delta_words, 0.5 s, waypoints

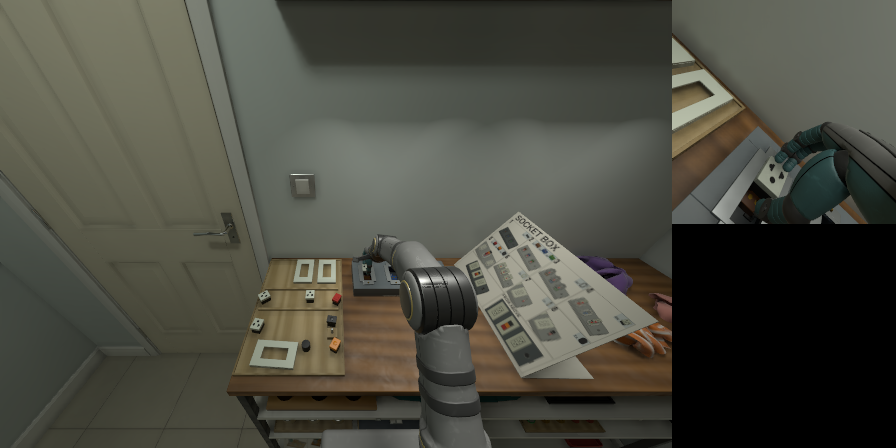R 115 599 593, -6 100 -1, -1 1 100, 39, tips 12 13 104, 20 65 105, 6 65 105. Base. Camera 677, 0 57 82, 100 0 0

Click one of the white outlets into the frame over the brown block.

R down 15 near 14 tipright 4 open 1t500500500i500500500m500499500 B500499500
